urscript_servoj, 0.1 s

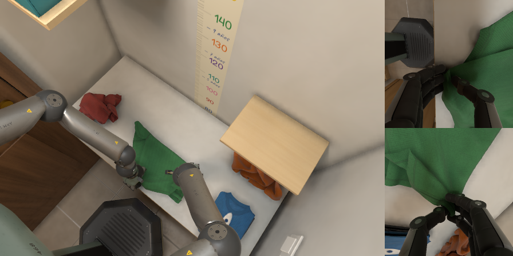R joints 75 25 -124 83 -39 -22 111, 547 -164 75, 26 1 -97, 79 58 22, 0, tips 0 -4 142, 23 2 144, 0 12 148, -23 1 144. L joints 62 9 -119 81 -52 -20 -18, 377 26 20, -3 -1 -100, 100 0 -3, 12, tips 0 13 142, 23 -16 146, 0 -16 146, -23 -16 146. Torso joints 936. Base. Camera 386 -278 1176, 28 21 -94, 62 -78 1
servoj([1.3030, 0.4421, -2.1705, 1.4555, -0.6785, -0.3846, 1.9371]) # right
rq_move(255) # right
set_thumb([0.000, -0.004, 0.142]) # right
set_index([0.023, 0.002, 0.144]) # right
set_middle([0.000, 0.012, 0.148]) # right
set_ring([-0.023, 0.001, 0.144]) # right
servoj([1.0884, 0.1518, -2.0816, 1.4071, -0.9156, -0.3517, -0.3177]) # left
rq_move(231) # left
set_thumb([0.000, 0.013, 0.142]) # left
set_index([0.023, -0.016, 0.146]) # left
set_middle([0.000, -0.016, 0.146]) # left
set_ring([-0.023, -0.016, 0.146]) # left
set_torso([0.936])
set_base([0.000, 0.000, 0.0000])

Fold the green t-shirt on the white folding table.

servoj([1.3032, 0.4423, -2.1706, 1.4567, -0.6789, -0.3853, 1.9376]) # right
set_thumb([0.000, 0.002, 0.139]) # right
set_index([0.023, 0.003, 0.144]) # right
set_middle([0.000, 0.002, 0.144]) # right
servoj([1.0883, 0.1481, -2.0843, 1.3944, -0.9126, -0.3404, -0.3231]) # left
rq_move(255) # left
set_thumb([0.000, 0.006, 0.140]) # left
set_index([0.023, -0.011, 0.145]) # left
set_middle([0.000, -0.011, 0.145]) # left
set_ring([-0.023, -0.011, 0.145]) # left
